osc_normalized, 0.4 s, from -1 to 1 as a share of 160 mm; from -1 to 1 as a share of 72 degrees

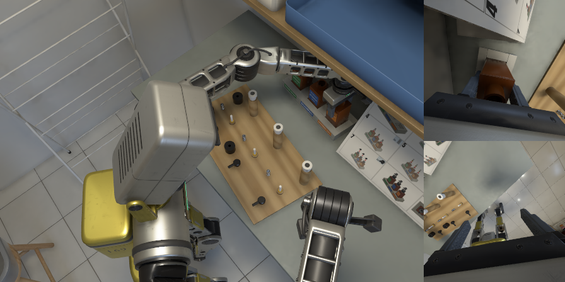R 380 -138 1209, 0 0 -100, 0 -100 0, 110. L 597 322 940, 4 -2 -100, -91 -41 -3, 53. Base. Camera 242 -325 2049, -6 48 -88, 98 -12 -13

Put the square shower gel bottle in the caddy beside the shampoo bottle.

[0.000, 0.000, 0.000, 0.000, 0.000, 0.000, -1.00, 0.015, -0.009, -0.057, 0.009, 0.025, 0.001, 0.28, 0.000, 0.000, 0.000]
